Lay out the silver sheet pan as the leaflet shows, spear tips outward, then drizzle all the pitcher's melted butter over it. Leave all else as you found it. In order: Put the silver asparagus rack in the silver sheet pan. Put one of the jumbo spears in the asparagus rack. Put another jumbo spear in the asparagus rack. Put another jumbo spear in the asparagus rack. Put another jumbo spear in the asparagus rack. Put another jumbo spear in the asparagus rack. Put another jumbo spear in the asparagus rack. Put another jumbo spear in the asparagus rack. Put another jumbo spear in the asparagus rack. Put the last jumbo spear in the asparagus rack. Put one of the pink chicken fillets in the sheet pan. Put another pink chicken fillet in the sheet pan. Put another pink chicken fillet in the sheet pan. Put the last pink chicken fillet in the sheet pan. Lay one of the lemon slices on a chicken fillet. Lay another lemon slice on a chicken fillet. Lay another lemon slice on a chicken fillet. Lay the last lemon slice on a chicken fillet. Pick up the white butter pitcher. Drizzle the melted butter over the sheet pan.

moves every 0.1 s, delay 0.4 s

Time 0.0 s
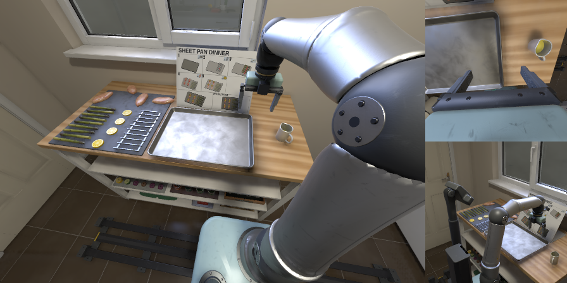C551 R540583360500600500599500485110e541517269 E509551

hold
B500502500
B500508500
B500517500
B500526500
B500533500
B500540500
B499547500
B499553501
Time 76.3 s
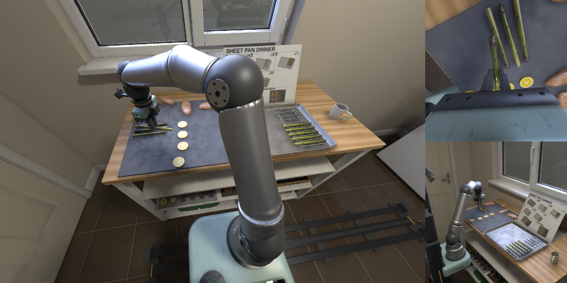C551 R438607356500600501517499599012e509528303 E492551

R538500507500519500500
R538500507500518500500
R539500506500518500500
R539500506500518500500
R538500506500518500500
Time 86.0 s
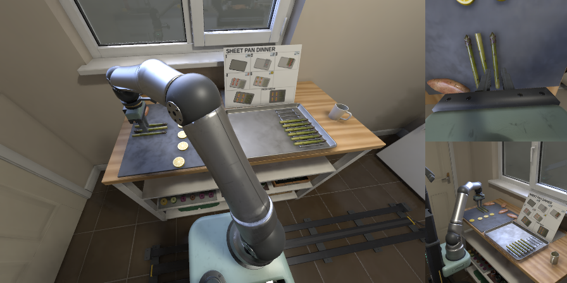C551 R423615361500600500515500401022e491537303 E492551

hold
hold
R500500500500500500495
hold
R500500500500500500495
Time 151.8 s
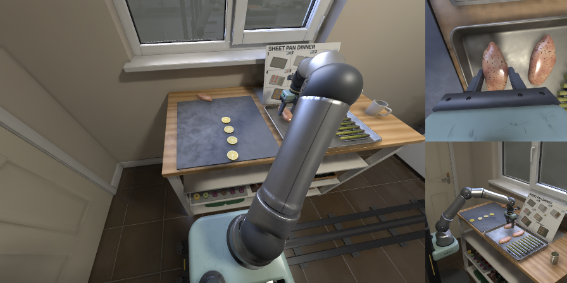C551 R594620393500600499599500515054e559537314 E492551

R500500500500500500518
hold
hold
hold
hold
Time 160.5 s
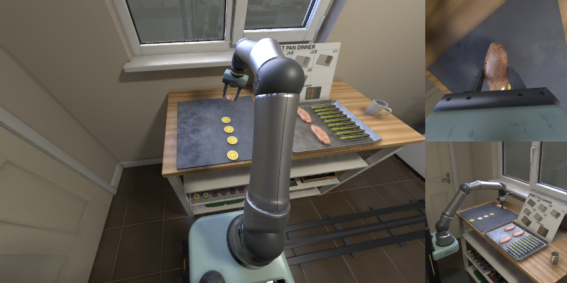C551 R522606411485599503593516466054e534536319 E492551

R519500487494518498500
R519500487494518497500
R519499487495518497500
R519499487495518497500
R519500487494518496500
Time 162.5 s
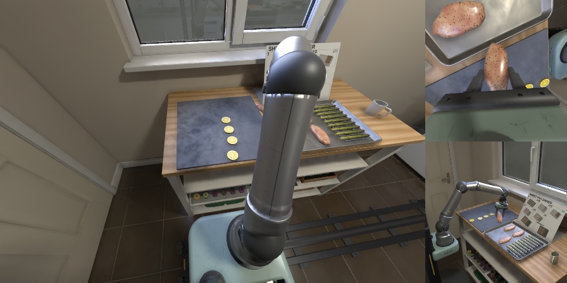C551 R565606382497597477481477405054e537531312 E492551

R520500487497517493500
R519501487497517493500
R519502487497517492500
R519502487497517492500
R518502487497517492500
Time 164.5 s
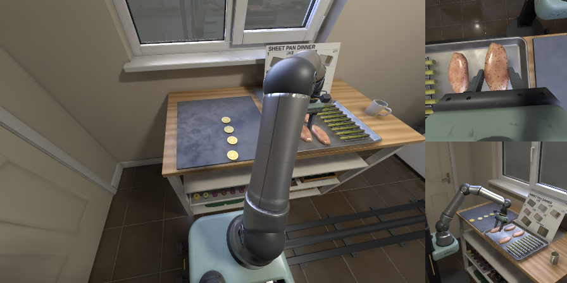C551 R600613358508589456401501485054e539535318 E492551

R500511500
R500507500
R500504500
R500501500500500500518
hold
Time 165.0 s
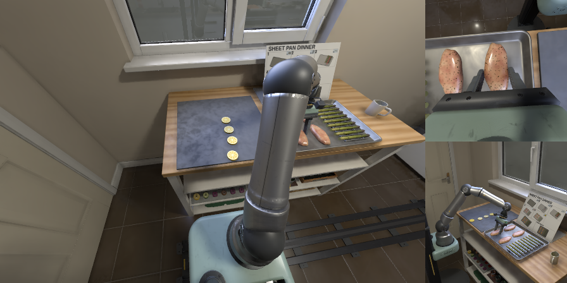C551 R600622358508589456401501484054e540537320 E492551

hold
hold
hold
hold
R499482501500499501500
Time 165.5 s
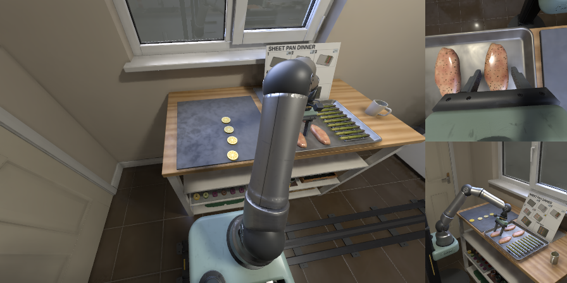C551 R600624358507589456401500484072e540538321 E492551

R496464502501497502500
R484459505504493504500
R470464511506489506496
R458475514506487506500
R452487516506487506495
R449495517506486506500
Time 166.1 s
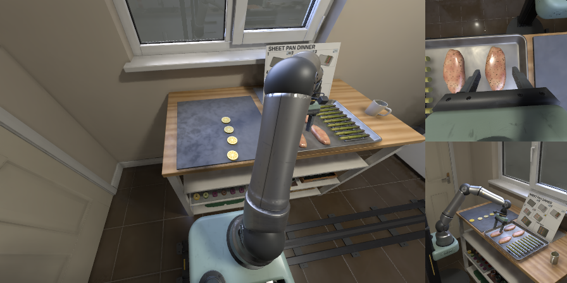C551 R598614359507590458402499481072e539535318 E492551

R448499517507486506500
R447501518507487506500
R448501517507486505500
R448501518507486505500
R447501518507486505500
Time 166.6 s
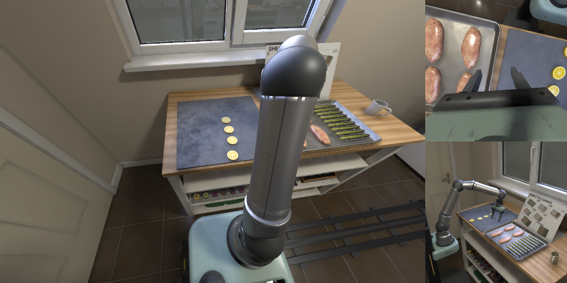C551 R573604367506595470411492456065e532527306 E492551

R448502518507486504500
R448502517507486503500
R448505517508486503500
R450509517508486503500
R458512514507488502500
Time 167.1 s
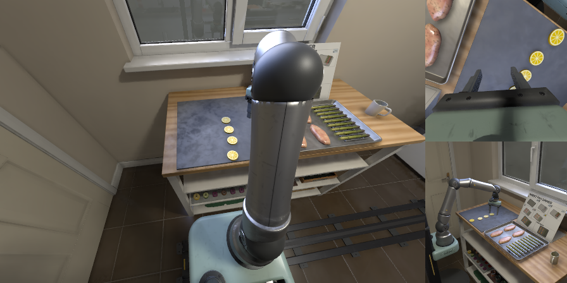C551 R544605377503599484426492433065e526524300 E492551

R468513511505490501500
R483508506503494501500
R495503502
hold
hold
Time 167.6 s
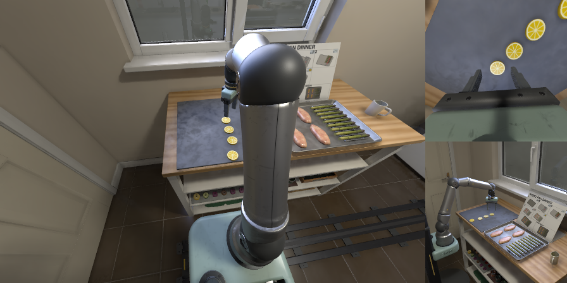C551 R518609385501600498446499416065e520524299 E492551

R501513500
R502525500
R502527500
R501521499
R500516499
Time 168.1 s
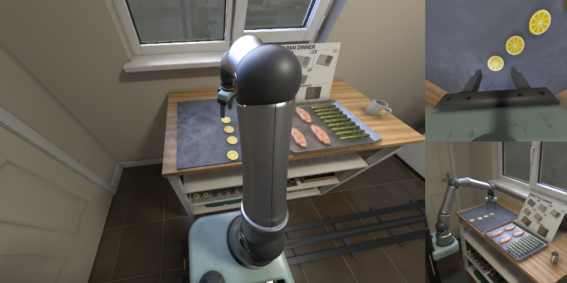C551 R516611386500600500449500414065e519525300 E492551

R500510500
hold
R500501500
R500500500500500500497
hold
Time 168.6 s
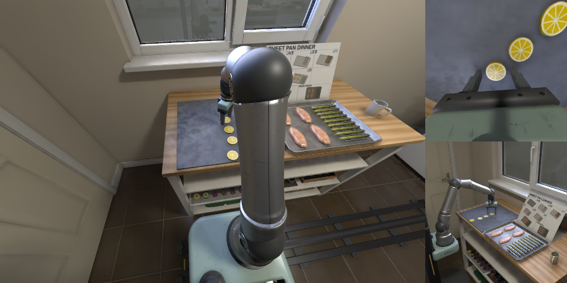C551 R516623386500600500449500414065e518527304 E492551

R500500500500500500497
hold
R500500500500500500497
hold
R500500500500500500497
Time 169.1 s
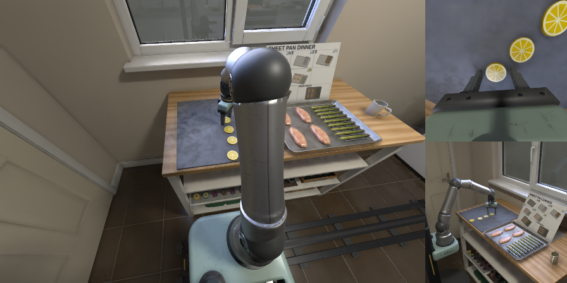C551 R516624386500600500449500414059e518527304 E492551

hold
R500500500500500500497
hold
R500500500500500500497
hold
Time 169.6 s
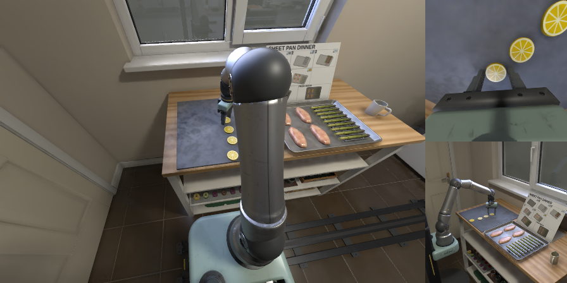C551 R516624386500600500449500414053e518527304 E492551

R500500500500500500497
hold
R500500500500500500497
R500500500500500500497
R500500500500500500497
R500500500500500500497
hold
R501497500500500500497
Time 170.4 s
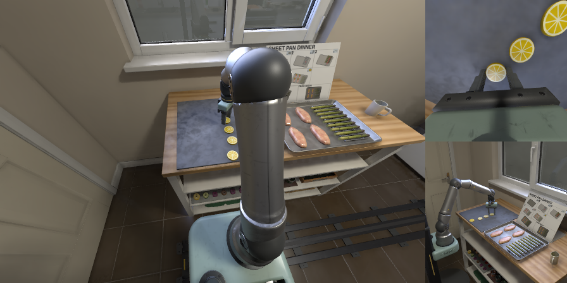C551 R516624386500600500449500414045e518527304 E492551

R501482500
R504468501500500500497
R518464502
R533469504
R543479505
R548489505
R552496505
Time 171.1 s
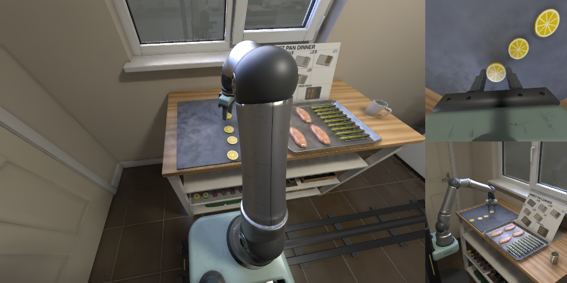C551 R518614387500600500449500414044e519526302 E492551

R551499505
R551500506
R552500506
R552500506
R551500505
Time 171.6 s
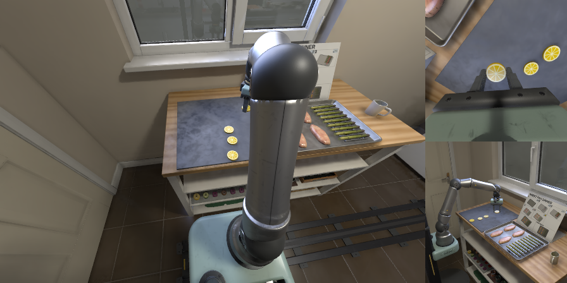C551 R543606389500600500449500414044e526525302 E492551

R551500505
R551500505
R551500506
R551500506
R551501506
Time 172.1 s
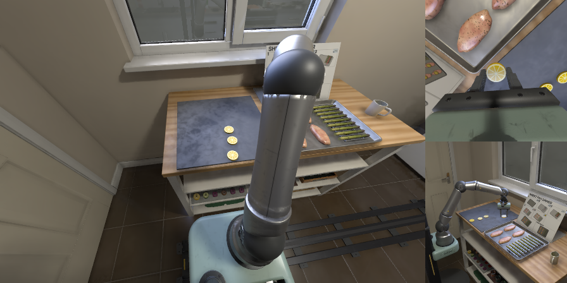C551 R572606392500600500449500414044e535530310 E492551

R552503505
R551507505
R549510505
R541513505
R530514503
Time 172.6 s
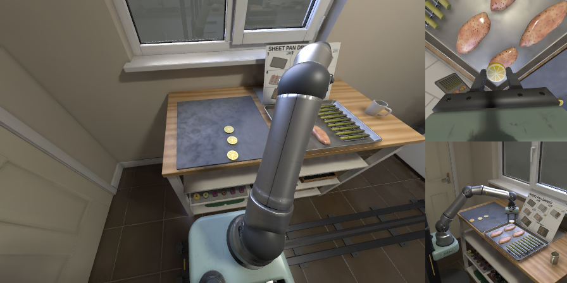C551 R600606395500600499449500414044e548538320 E492551

R516509502
hold
hold
R500500500
R500502500
